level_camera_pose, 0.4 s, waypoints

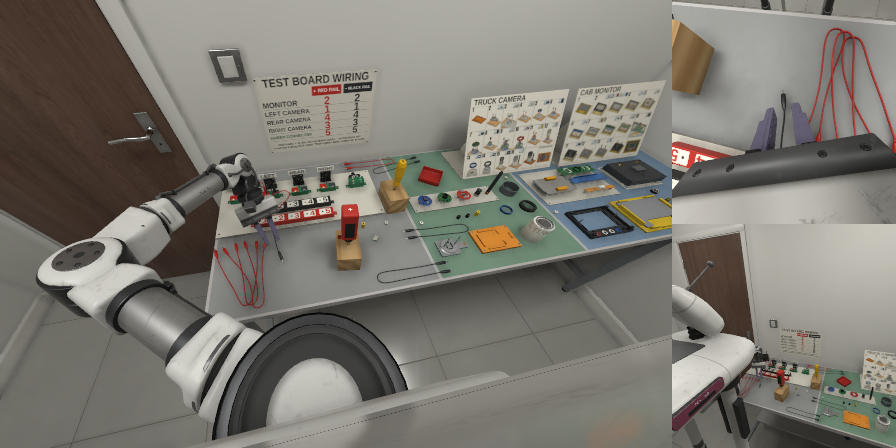R -196 578 392, 29 85 -43, -83 0 -56, 22. Base. Head -11 52. Camera 653, 0 79 61, 100 0 0
R451645348529585457417500444022 B500500500 E500500

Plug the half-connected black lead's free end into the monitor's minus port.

R450649349534579449417500444023
